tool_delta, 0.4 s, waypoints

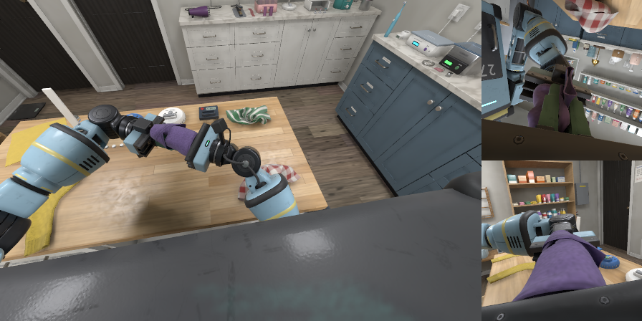R -183 317 298, -95 -13 28, 29 -13 95, 8. L -161 350 296, 95 15 -27, 28 -1 96, 8. Base. Head -10 55. Camera 1381, 0 82 57, 100 0 0

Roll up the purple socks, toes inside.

R499499494500500500501 L499500500500500500498 B500500500
